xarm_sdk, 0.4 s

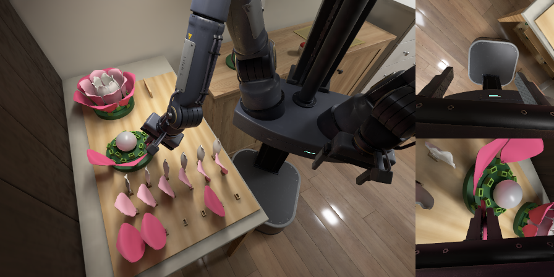R 374 -436 132, 4 -60 -80, 4 -80 60, 6. L 302 101 203, 0 0 -100, 0 -100 0, 100. Base. Camera 666 -121 684, -55 -22 -80, -39 92 2
right.set_servo_cartesian([373.8, -436.0, 131.9, 142.9, -0.6, 3.3])
right.set_gripper_position(49)
left.set_servo_cartesian([301.6, 101.0, 203.1, -179.9, 0.2, 0.0])
left.set_gripper_position(773)
base.move(0.0, 0.0, 0.0)

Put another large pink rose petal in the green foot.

right.set_servo_cartesian([372.3, -435.0, 127.7, 142.4, -0.2, 2.8])
right.set_gripper_position(48)
left.set_servo_cartesian([301.7, 101.0, 203.0, -179.9, 0.2, 0.0])
base.move(-0.1, 0.0, 0.0)
